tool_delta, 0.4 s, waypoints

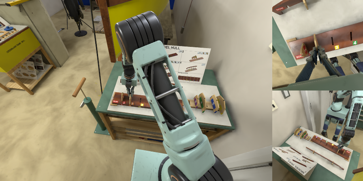R -39 672 503, 0 100 0, 99 0 -15, 5. Base. Head 9 52. Camera 773, 0 78 62, 100 0 0

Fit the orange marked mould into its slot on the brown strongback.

R500500503500500501512 B500500500 E500500
